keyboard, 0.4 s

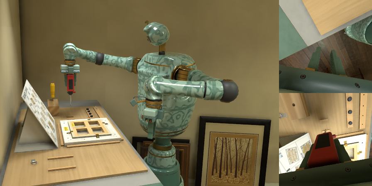R -419 329 1603, 1 100 0, 93 -1 38, 42. L 72 406 1020, 0 100 0, 34 0 94, 24. Base. Camera 1450, 1 22 98, 100 -5 0

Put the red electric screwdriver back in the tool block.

R> a86 r17 w48 e1 x10
